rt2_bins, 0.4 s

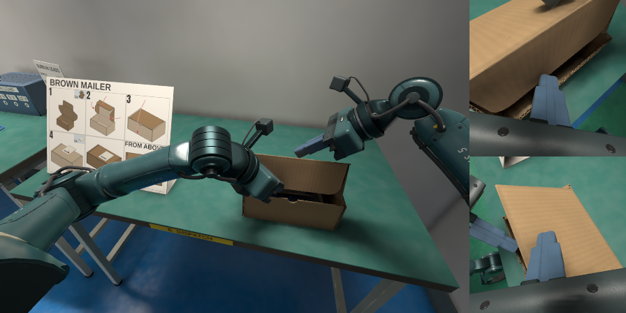R 519 19 180, 8 70 -71, 99 -10 1, 0. L 453 53 122, 53 -47 -70, -67 -75 0, 0. Base. Head 20 37. Camera 111 30 451, 75 27 -60, 34 -94 0

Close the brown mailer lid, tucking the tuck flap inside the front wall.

0 117 126 110 128 128 128 254 116 127 118 128 128 128 255 128 128 128 128 128
